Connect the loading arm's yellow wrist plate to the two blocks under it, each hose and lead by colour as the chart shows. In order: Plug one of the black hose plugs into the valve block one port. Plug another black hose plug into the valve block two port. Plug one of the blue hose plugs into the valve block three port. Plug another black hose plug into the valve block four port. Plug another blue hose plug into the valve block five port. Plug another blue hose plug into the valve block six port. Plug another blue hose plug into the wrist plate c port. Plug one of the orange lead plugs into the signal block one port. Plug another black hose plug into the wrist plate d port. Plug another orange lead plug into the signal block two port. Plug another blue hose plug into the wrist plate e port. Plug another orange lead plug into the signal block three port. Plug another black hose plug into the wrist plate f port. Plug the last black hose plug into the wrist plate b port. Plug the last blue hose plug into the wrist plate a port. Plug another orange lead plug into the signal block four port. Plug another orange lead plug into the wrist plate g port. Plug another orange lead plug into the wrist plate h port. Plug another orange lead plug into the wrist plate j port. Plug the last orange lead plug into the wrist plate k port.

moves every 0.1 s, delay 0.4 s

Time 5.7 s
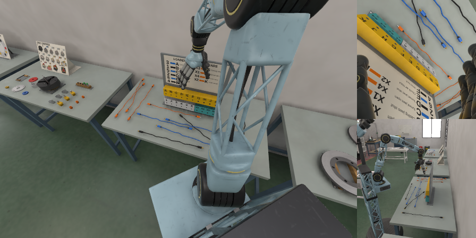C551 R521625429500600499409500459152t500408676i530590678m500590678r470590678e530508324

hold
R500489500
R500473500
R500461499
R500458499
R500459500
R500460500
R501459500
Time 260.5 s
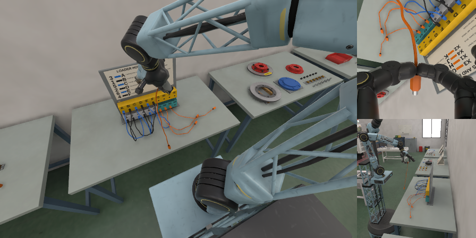C551 R476600382502589546416476549000t500488659i530594676m500510662r470594677e558505277

Ri500501500r500501500
hold
hold
hold
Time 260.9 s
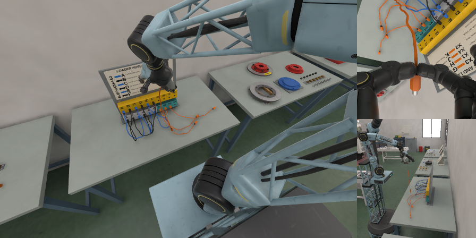C551 R478600383502588547416476548000t500488659i530593677m500509662r470592677e556505274

hold
hold
R500500499
R500500499500499500500
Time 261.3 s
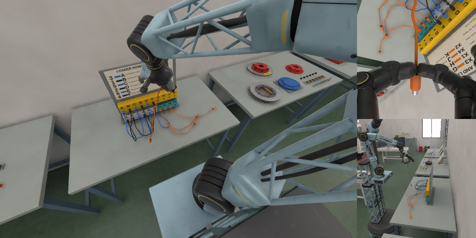C551 R478600383502588547416476548000t500488659i530594677m500509662r470593677e556505274

R500500500
hold
hold
hold
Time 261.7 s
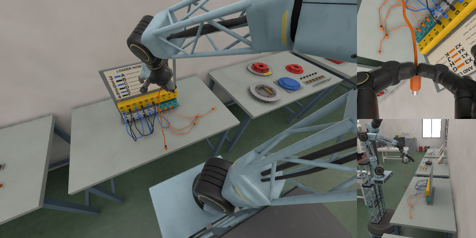C551 R478600383502588547416476548000t500488659i530594677m500509662r470593677e556505274

hold
hold
hold
hold
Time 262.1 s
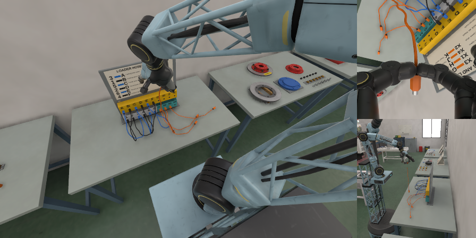C551 R478600383501588547415476548000t500488659i530594677m500509662r470593677e556505274

hold
hold
hold
hold
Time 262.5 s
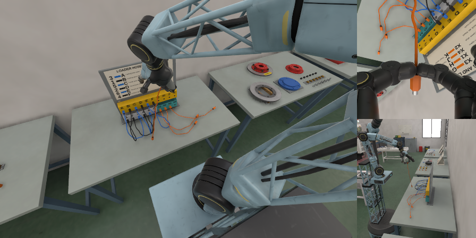C551 R478600383501588547415476548000t500488659i530594677m500509662r470593677e556505274

hold
hold
hold
hold
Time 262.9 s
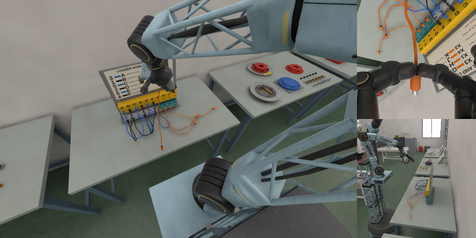C551 R478600383501588547415476548000t500488659i530594677m500509662r470593677e556505274

hold
hold
hold
hold
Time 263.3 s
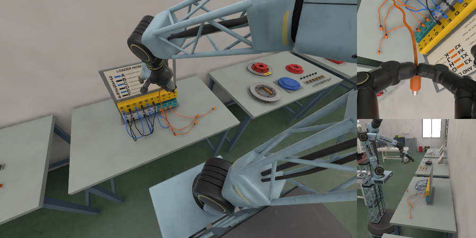C551 R478600383501588547415476548000t500488659i530594677m500509662r470593677e556505274

hold
hold
hold
hold
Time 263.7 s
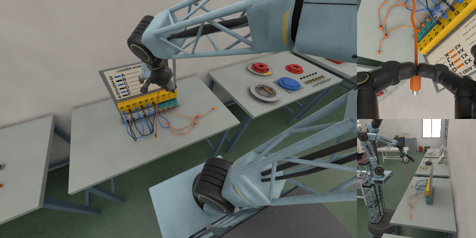C551 R478600383501588547415476548000t500488659i530594677m500509662r470593677e556505274

hold
hold
hold
hold
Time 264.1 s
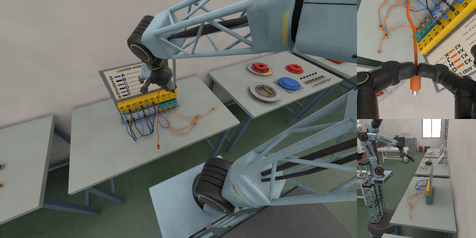C551 R478600383501588547415476548000t500488659i530594677m500509662r470593677e556505274

hold
hold
hold
hold
